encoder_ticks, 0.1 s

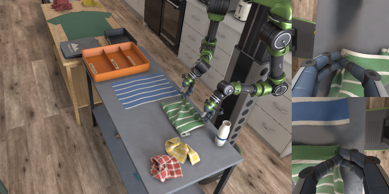R joints -46 -21 126 -33 -71 -133, 344 -49 51, 12 0 -99, -99 -1 -12, 0, tips 0 -5 141, 12 7 145, -12 6 144. L joints -12 -32 132 -17 -57 -155, 349 193 51, 12 0 -99, 98 15 11, 0, tips 0 5 142, 12 -7 145, -12 -6 145. Torso joints 677. Base. Camera 1150 924 1083, -35 -67 -65, -90 42 5
1528,1805,3479,1671,1241,530,0,0,-5,141,12,7,145,-12,6,144,1906,1685,3552,1851,1404,285,0,0,5,142,12,-7,145,-12,-6,145,677,0,0,2048

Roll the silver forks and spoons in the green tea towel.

1535,1807,3455,1680,1254,533,0,0,12,131,12,-11,136,-12,-9,136,1906,1691,3528,1850,1410,287,0,0,-15,130,12,11,135,-12,11,136,677,0,0,2048
